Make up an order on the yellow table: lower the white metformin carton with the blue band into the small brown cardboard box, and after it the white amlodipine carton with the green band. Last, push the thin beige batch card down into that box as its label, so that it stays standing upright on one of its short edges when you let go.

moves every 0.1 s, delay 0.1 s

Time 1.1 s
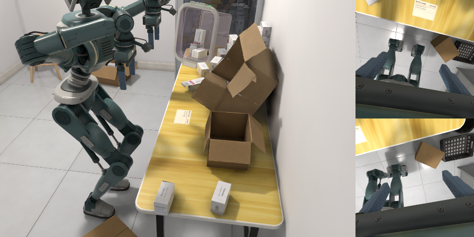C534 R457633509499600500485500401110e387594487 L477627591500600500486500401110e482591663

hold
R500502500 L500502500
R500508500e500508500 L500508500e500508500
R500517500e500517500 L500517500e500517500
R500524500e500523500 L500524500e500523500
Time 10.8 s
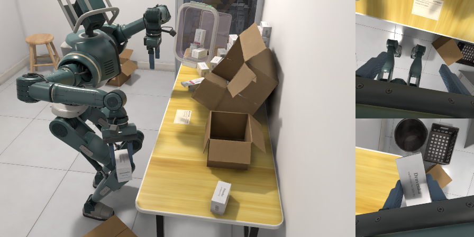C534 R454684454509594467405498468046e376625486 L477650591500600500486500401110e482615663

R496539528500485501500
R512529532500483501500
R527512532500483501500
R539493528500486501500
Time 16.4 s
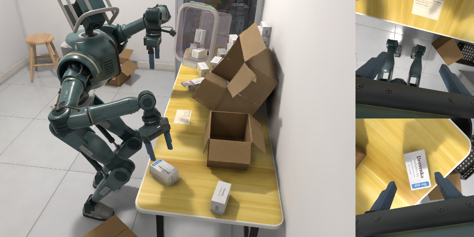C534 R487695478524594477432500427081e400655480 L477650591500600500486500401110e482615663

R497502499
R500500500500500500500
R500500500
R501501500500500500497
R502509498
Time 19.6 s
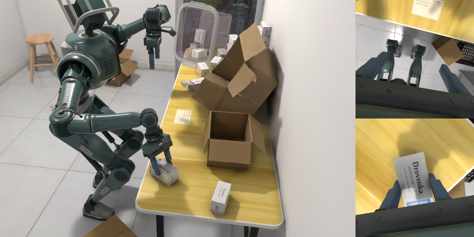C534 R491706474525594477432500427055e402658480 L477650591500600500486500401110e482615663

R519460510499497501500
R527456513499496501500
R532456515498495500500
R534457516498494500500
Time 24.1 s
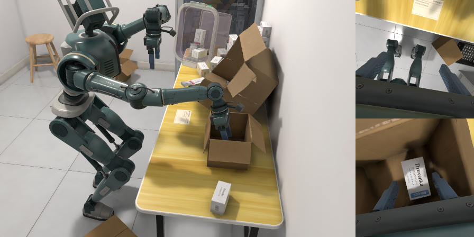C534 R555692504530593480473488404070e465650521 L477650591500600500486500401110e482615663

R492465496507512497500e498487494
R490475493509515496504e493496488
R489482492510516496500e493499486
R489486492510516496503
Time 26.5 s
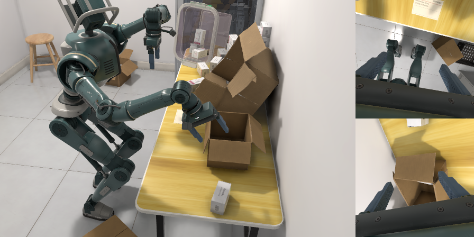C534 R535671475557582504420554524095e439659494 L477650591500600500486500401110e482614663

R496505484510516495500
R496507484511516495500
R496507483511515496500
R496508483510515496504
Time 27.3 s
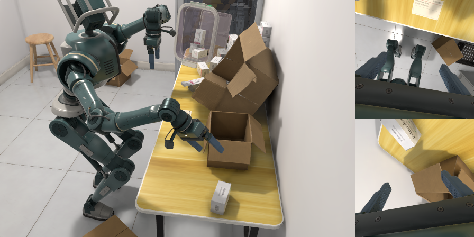C534 R532677461568574498449548572106e430666490 L477650591500600500486500401110e482614663

R498512485510516496500
R498513486510515496504
R498514486510516495500
R498514487510516495500
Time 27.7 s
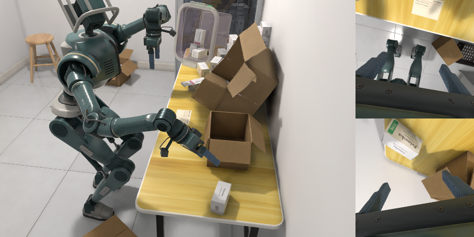C534 R530682455572570493471539588110e427670489 L477650591500600500486500401110e482614663

R498515488510516496500
R498516488510515496500
R499518489510515496500
R499518490511516496500
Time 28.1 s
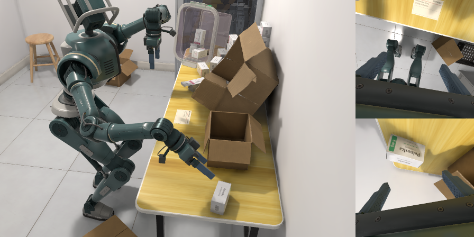C534 R529689450574566486495526596110e424673489 L477650591500600500486500401110e482614663

R499519491511516496500e497513504
R499520492510516495500
R500521492510516495500
R500519493509515496500
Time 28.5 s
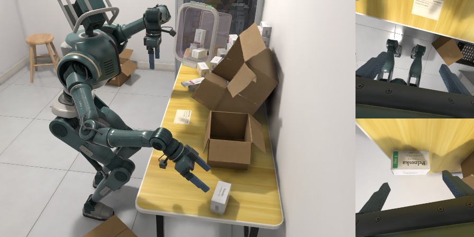C534 R529697446574564479519510598110e423679490 L477650591500600500486500401110e482615663

R500517495508513497500
R500512497506509498500
R500505498
hold
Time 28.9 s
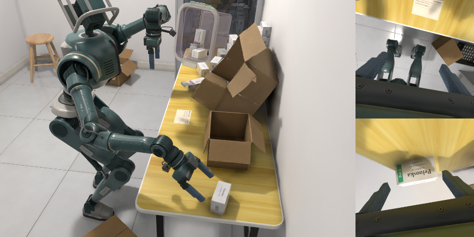C534 R529703444573563474535499594110e423681492 L477650591500600500486500401110e482615663

hold
R501508502
R502515504500500501500
R506517502
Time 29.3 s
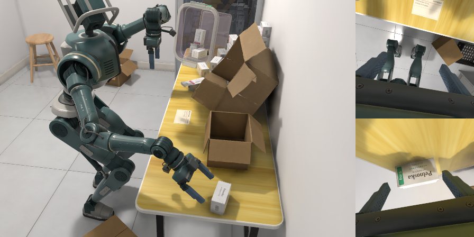C534 R529706445572564474535499594110e423682492 L477650591500600500486500401110e482615663

R510513498
R513509497
R514506496
R515502495
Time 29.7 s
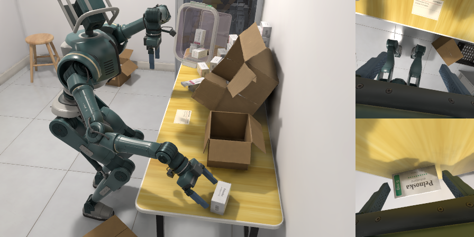C534 R534711443572564474535499594110e430681495 L477650591500600500486500401110e482615663

R515501494
R515500494
R513500496
R508499498
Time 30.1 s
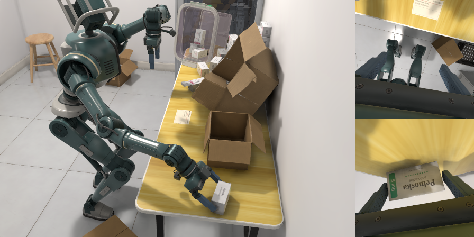C534 R541711441572564474535499594110e440676499 L477650591500600500486500401110e482615663

hold
hold
R499500500500500500497
hold
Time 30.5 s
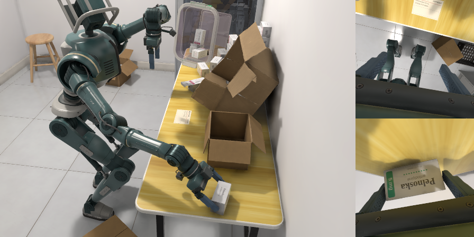C534 R541711441572564474535499594107e441675499 L477650591500600500486500401110e482615663

R500500500500500500497
hold
R500500500500500500497
hold
hold
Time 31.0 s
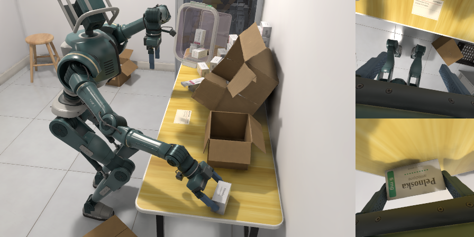C534 R541711441572564474535499594104e441675499 L477650591500600500486500401110e482615663

hold
R494497502500497500500
R487493504500493500500
R480493506500489500500
R476495509500485500500
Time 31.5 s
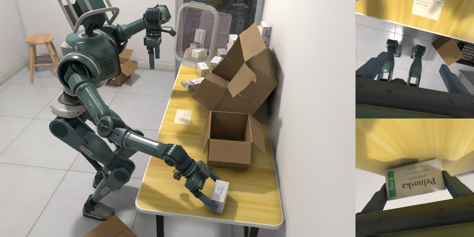C534 R538709442574564478529499596104e434678496 L477650591500600500486500401110e482615663

R474498510500483500500
R474499509500483500500
R474500510500483499500
R474500510500483499500
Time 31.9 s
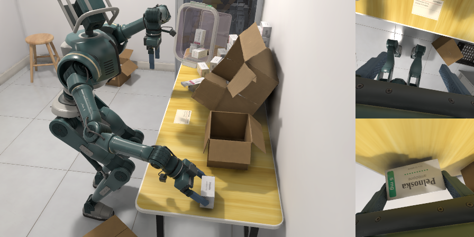C534 R527708446577564496505500600104e422681491 L477650591500600500486500401110e482615663

R475502509500484500500
R476504508500486500500
R481506507500490500500e490506499
R487507504500494500500e494505500
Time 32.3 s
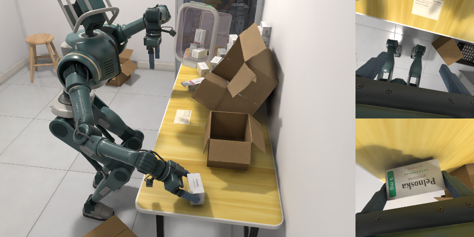C534 R516709450576564512484500599104e415682489 L477650591500600500486500401110e482615663

R494506502501497500500
R498502500501499500506
hold
hold
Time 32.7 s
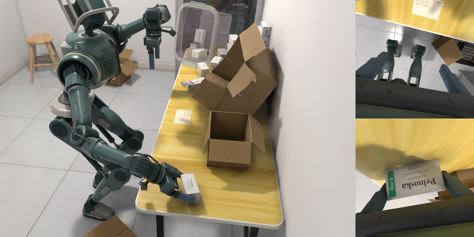C534 R514711451576563516480499598110e415682489 L477650591500600500486500401110e482614663

hold
R500499501499500501500
R500492500499500505500
R498484500498500509500
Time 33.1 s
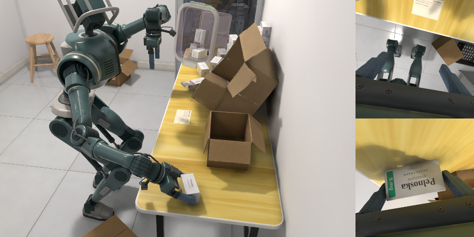C534 R514710451574566516480499598110e415681489 L477650591500600500486500401110e482614663

R497475499497500514500
R496473499495498517500
R497478500493494514500
R498488502492489510497
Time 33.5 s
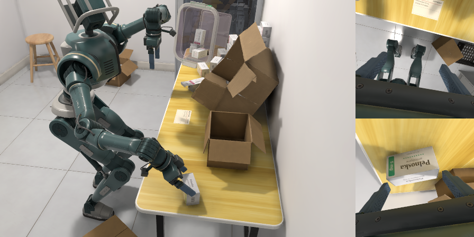C534 R513700451558580513476502597110e422671487 L477650591500600500486500401110e482614663

R499495503491486508500
R500497503491485506497
R500498503491485506500
R500498503491484506500
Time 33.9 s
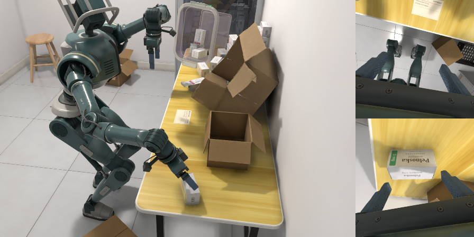C534 R512698452547587513455510589105e428666489 L477650591500600500486500401110e482614663

R500497503490484506500
R499497502490485505497
R500498502491485506500
R500498502491484506500
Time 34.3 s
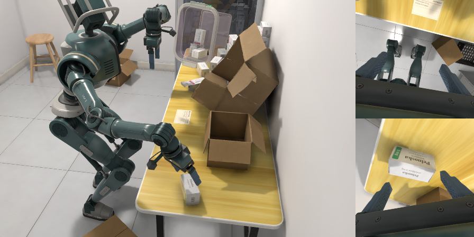C534 R512697453536593510435517574102e433662490 L477650591500600500486500401110e482614663

R500498502491484506500
R499499502491485506497
R500499501491485506500
R500499501490485506497
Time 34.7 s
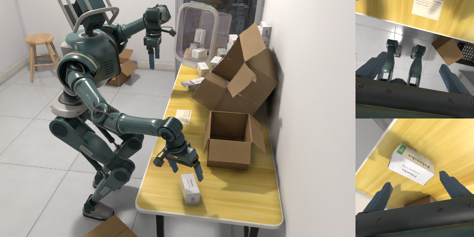C534 R512697454526597505418519555099e438659492 L477650591500600500486500401110e482614663

R500500502490485506500
R500500501491484505497
R501500501491484505500
R501500501491485506497
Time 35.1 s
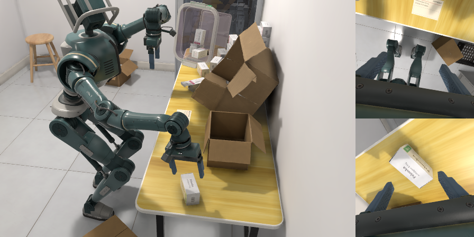C534 R512697454518598496407518532093e440658493 L477650591500600500486500401110e482614663

R501500501491485506500
R500501501491485506497
R500501501490485506500
R500501501490484506497
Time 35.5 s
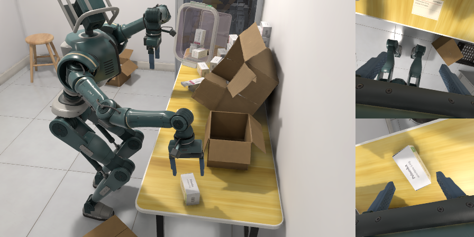C534 R513697455511598486401512508087e441658494 L477650591500600500486500401110e482614663

R501500500491484506500
R501500500491485506497
R502500501492487505500
R500501501494490504497
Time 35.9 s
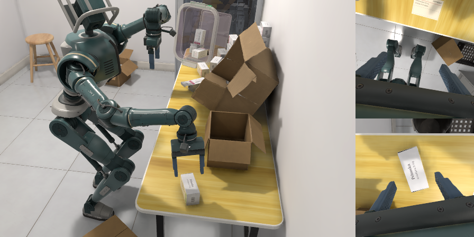C534 R513697455507596475401503485081e440658494 L477650591500600500486500401110e482614663

R500500500497494502500
R500500500499498501497
R500500500500500500500
R500500500500500500497
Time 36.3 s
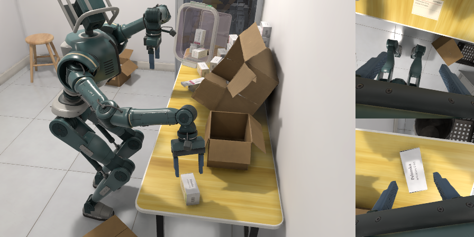C534 R513697455506596472402500479075e440659494 L477650591500600500486500401110e482614663

hold
R501506497500500500497
R501513494
R502520491500501500497
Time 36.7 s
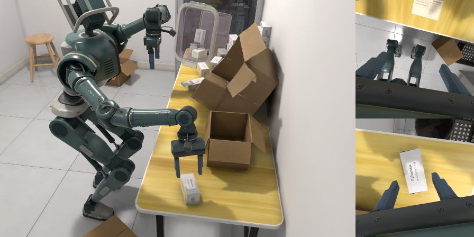C534 R513700454506596472402500479069e441659494 L477650591500600500486500401110e482614663

R502523489
R502521491499500500497
R501515494
R500507497
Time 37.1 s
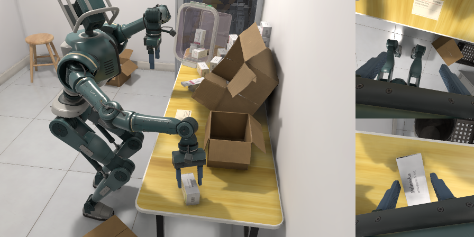C534 R514708450506596472402500480063e443661496 L477650591500600500486500401110e482614663

hold
R500500500
R500500500500500500497
hold
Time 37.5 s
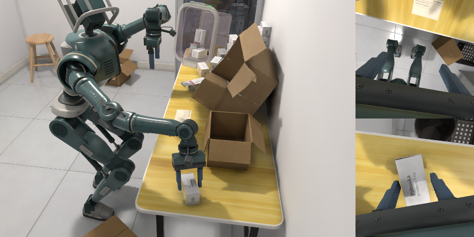C534 R514709450506596471402500480060e442661496 L477650591500600500486500401110e482614663

R500500500500500500497
hold
R500500500500500500497
hold
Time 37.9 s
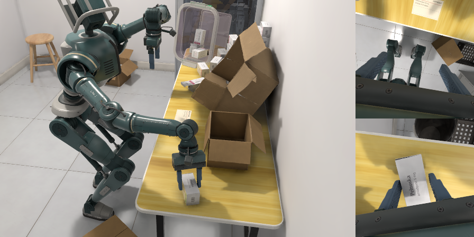C534 R514709450506596471402500480054e442661496 L477650591500600500486500401110e482614663

R500500500500500500497
hold
R500500500500500500497
hold
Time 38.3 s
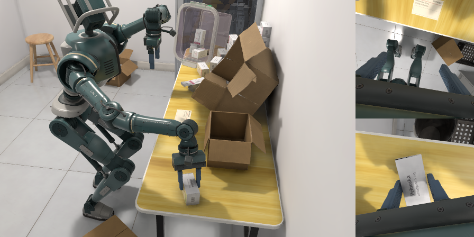C534 R514709450506596471402500480048e442661496 L477650591500600500486500401110e482614663

R500500500500500500497
hold
hold
R500500500500500500497
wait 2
R500490501
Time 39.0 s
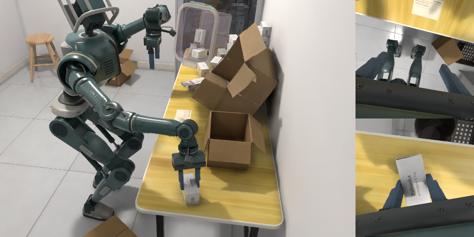C534 R514709450506596471402500480046e442661496 L477650591500600500486500401110e482614663

R501479502500499499500
R502466509500494499500e498493496
R504458517500489500500
R506453523500485500500
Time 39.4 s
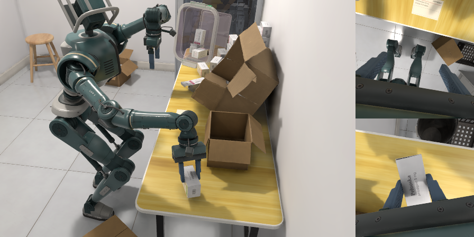C534 R515696454509596472404501472046e441658495 L477650591500600500486500401110e483614663

R507452527500483500500
R510455530499481500500
R513460533499481500500
R517467537500481500500
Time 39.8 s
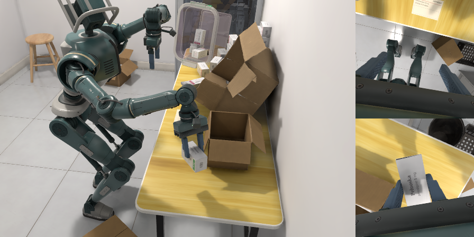C534 R518679464515595474413500450046e441654494 L477650591500600500486500401110e483614663

R521473539500481499500
R527482542500480499500
R531489544500480500500
R533496545499481500500
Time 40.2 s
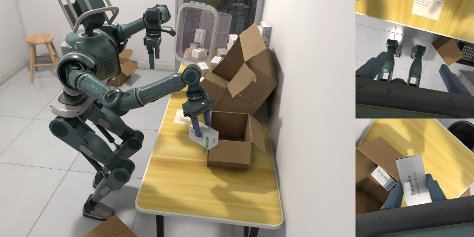C534 R530668483523595480433501425046e450648501 L477650591500600500486500401110e483614663

R534498546499482499500
R534500546500482499500
R534500546500481499500
R533500544499482499500
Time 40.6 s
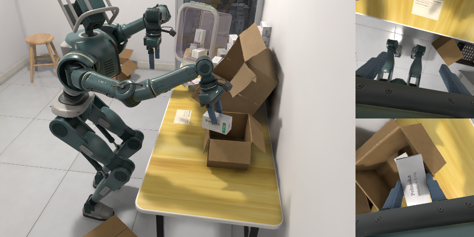C534 R545668503529595487456501410046e460644513 L477650591500600500486500401110e483614663

R530499541499484499500
R523499532500487500500
R516499521500491500500
R508500509
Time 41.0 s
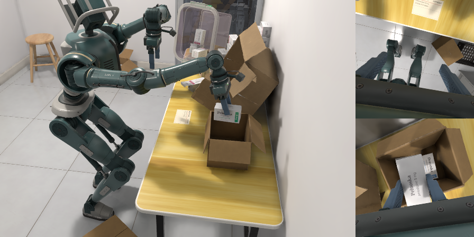C534 R555668516531595492474500403046e467638527 L477650591500600500486500401110e483614663

R502500503
R500500500500500499500
hold
hold
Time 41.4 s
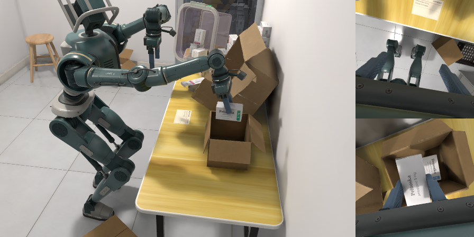C534 R556668517532594492475500403046e467639527 L477650591500600500486500401110e483614663

R501508500
R501519501500501501500
R502532501501501502500
R503540502501500502500
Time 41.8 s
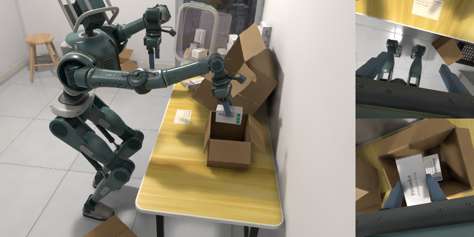C534 R556675518531595492475500403046e467643527 L477650591500600500486500401110e483614663

R502544502501500502500e502525500
R501544501e499527497
R500543500e498527495
R500542499
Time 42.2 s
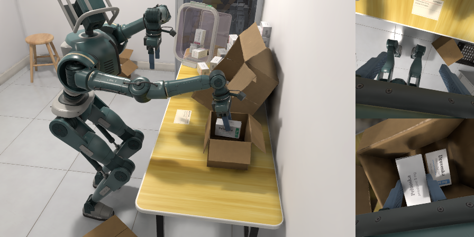C534 R557694518529595493474501403046e467653526 L477650591500600500486500401110e482615663

R500535500
R500527499
R500519498
R500514499
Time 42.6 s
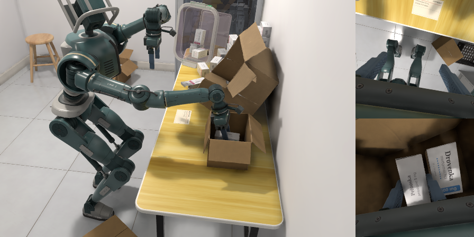C534 R557706518529595493474501403046e466660525 L477650591500600500486500401110e482614663

R500507500
hold
hold
R500501500500500500505
hold
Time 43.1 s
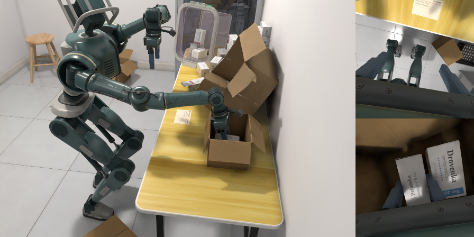C534 R557708518529595493475501403046e466660526 L477650591500600500486500401110e482614663

hold
hold
R500495499
R500487499
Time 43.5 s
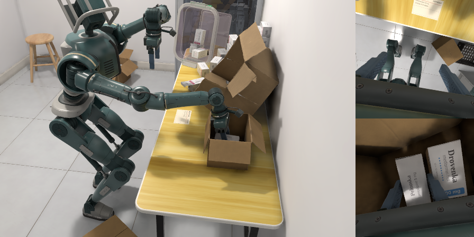C534 R557708518529595493474501403051e466660525 L477650591500600500486500401110e482615663

R500476500
R499466500500501500500
R499458500500502500500
R499452500500502500500
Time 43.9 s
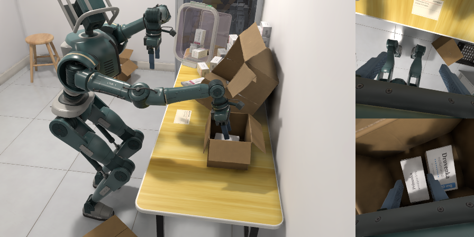C534 R557697517529595493474501404051e466656525 L477650591500600500486500401110e482615663

R493454502501501500497
R482461503502500499500
R472471503503498499497
R463482505504496498500e477519461
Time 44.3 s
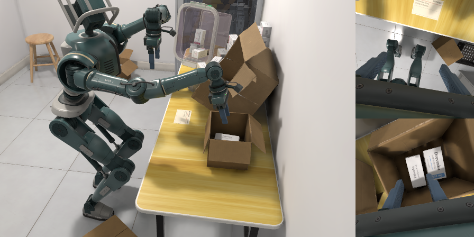C534 R550678518531595495473503404045e462650517 L477650591500600500486500401110e482615663

R457490509505495497497
R453498513507494497500
R452505519509492496497
R456513525510490495500
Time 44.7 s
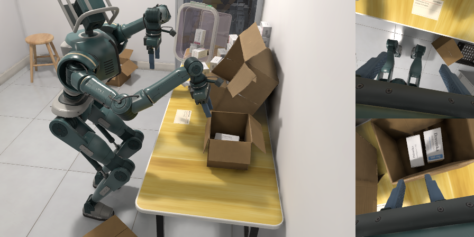C534 R531675524536593506482513402039e449661502 L477650591500600500486500401110e483614663

R459518529512488494497
R463521533513487494500
R466523535513488494497e466528486
R471525538513488494500
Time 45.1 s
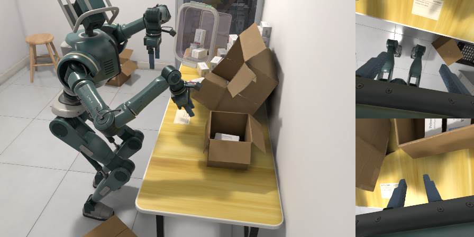C534 R517682535541588525499528404033e437669494 L477650591500600500486500401110e483614663

R475526541513487494497
R482526544512487494500
R489525546512488493497
R496524545511490494500
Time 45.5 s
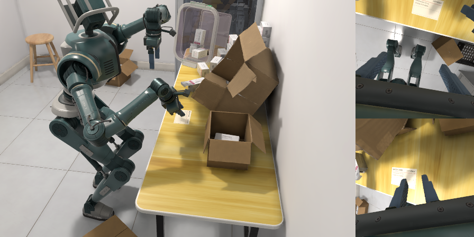C534 R507694555543575550521545413027e425682493 L477650591500600500486500401110e482615663

R500522541509491495497
R503516531507493496500
R503511520505495498497
R501505510502498499500
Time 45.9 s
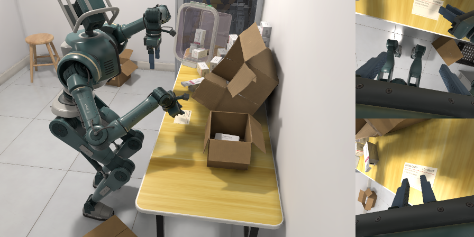C534 R508701569542567562533552421021e426689498 L477650591500600500486500401110e482615663

R500502504501499500497
R500500500500500500500
R500500499500500500497
hold
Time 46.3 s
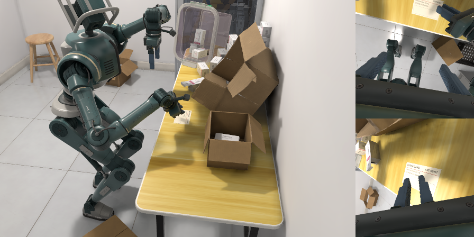C534 R508701570541566562533553422015e426690498 L477650591500600500486500401110e482615663

R500500500500500500497
hold
R500500500500500500497
hold
